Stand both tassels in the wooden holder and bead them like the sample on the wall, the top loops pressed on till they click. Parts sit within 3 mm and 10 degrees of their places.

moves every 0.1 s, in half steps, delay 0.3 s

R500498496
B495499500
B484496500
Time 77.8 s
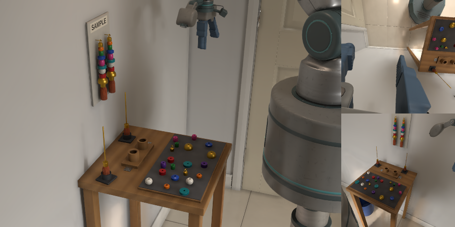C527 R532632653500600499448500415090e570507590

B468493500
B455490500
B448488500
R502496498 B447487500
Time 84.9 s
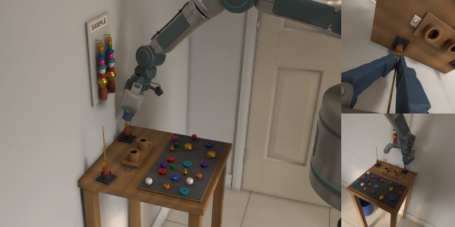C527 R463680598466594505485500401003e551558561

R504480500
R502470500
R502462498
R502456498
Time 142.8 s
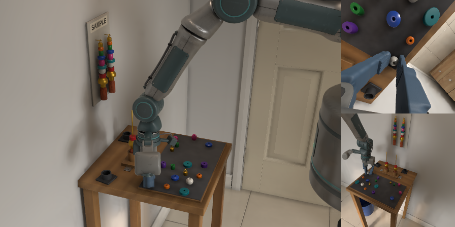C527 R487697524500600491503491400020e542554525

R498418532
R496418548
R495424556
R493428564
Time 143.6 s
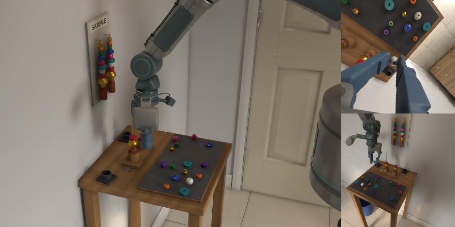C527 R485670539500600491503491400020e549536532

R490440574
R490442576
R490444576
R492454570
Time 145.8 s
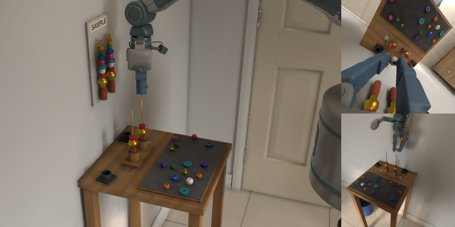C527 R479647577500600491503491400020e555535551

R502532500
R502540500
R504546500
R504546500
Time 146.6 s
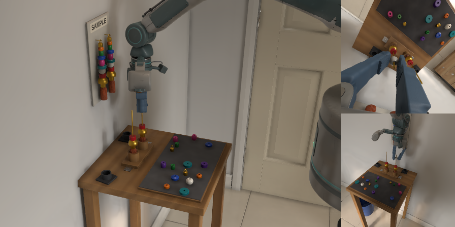C527 R479663577500600491503491400020e551544553

R504524500
R504512500
R502502500
hold
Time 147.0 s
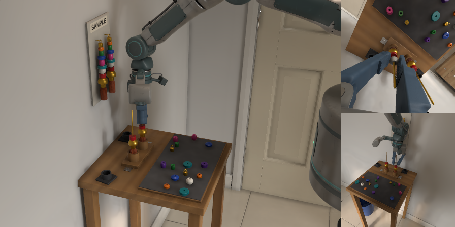C527 R479674577500600491503491400020e549552553

hold
hold
R502498500500500500510
R502498500500500500505
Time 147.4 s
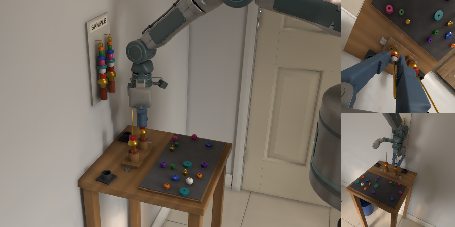C527 R479675577500600491503491400020e549552554

hold
R504496500
hold
hold
R506496498
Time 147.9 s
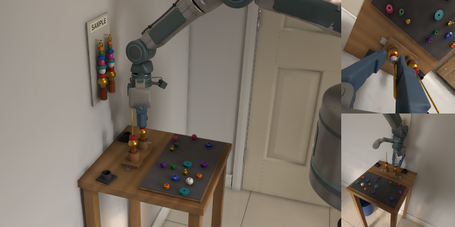C527 R479675577500600491503491400025e549553554

R512496497
R524494495
R540492498
R557492489
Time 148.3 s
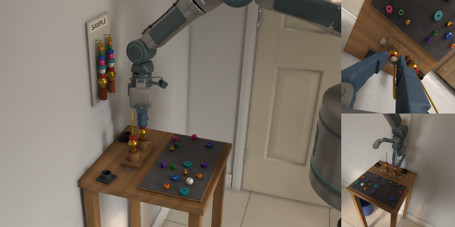C527 R480675577500600491503491400025e549551553

R570496472
R575502450
R570508431500496500500
R562512419500492498500
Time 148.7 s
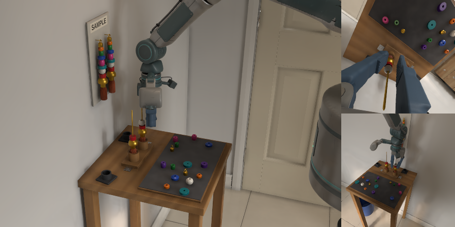C527 R490674573500600491503491400025e553542553

R556514415498492498500
R553518413498492500500
R551520412500492500500
R549522410500492498500
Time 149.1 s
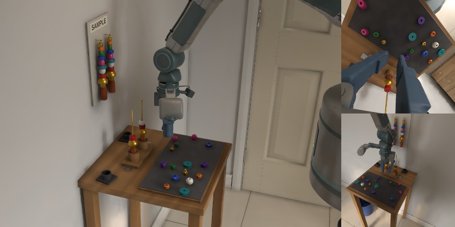C527 R503677557500600491507491401025e554533546

R545526410498492498500
R540530420498492500500
R533530436498492500500
R525528451498492500500
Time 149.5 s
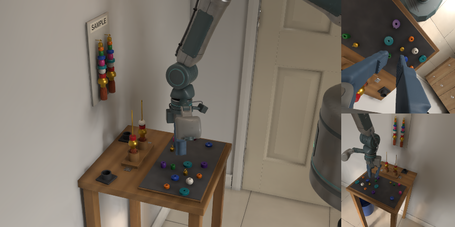C527 R513682538501600491513491401025e552531535

R516526469498492500500
R511520483
R506512492
R504508496
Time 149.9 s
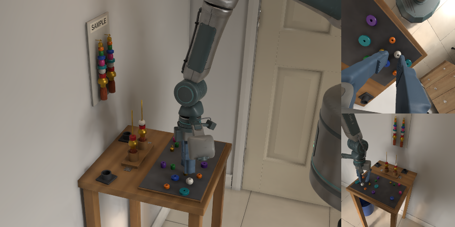C527 R518688528502600491518491402025e549533529

R502504500
hold
hold
hold
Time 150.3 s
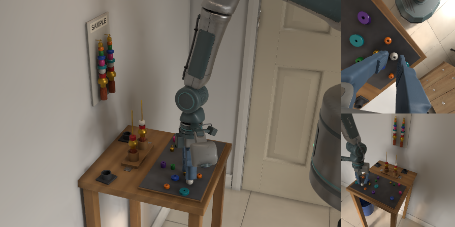C527 R519691526502600490519490402025e548536528

hold
R502506500
R502516498
R502522498
R502522498
R504518500
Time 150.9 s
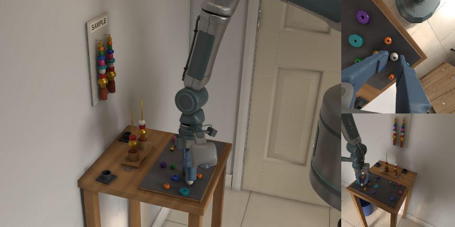C527 R519693526502600490519490402025e548537528

R504514500
hold
R502502500
R502502500500498500491
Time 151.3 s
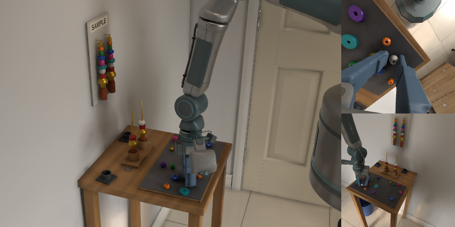C527 R519698525502600490519490402025e545542528

hold
hold
hold
hold
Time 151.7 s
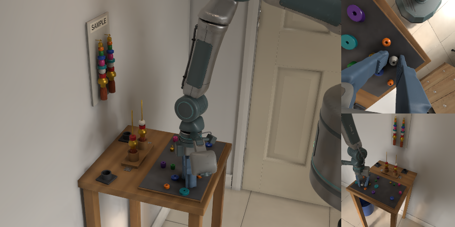C527 R519698525503600490520490402020e545543528

R502502500500500502496
R502496500
R502488500
R502472500
R504456500
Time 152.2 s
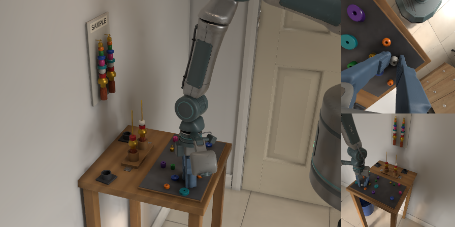C527 R519698525502600490520490402020e545543528

R496438506500504500500
R481422515500508500500
R465416526500510498500
R454420534500510498500
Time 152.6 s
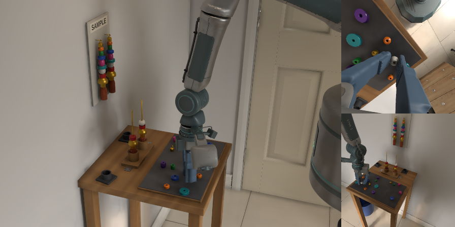C527 R519692525502600491520490402020e547538528

R448426539500512500500
R444428541500512500500
R442430543500512500500
R440434543500512500500
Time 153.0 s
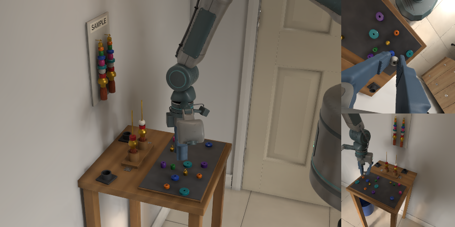C527 R509673532501600490511490401020e554525531

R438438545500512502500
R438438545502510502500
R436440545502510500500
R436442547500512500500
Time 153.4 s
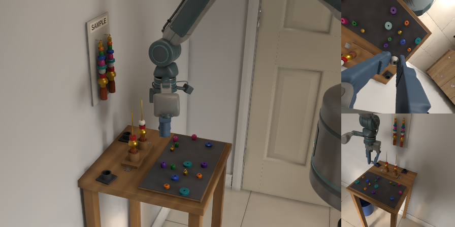C527 R495660542501599490502490401020e556523534

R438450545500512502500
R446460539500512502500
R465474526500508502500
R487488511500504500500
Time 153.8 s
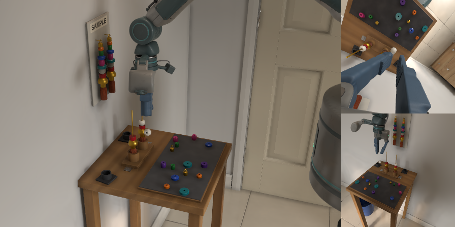C527 R481648552500600490493490401016e555526538

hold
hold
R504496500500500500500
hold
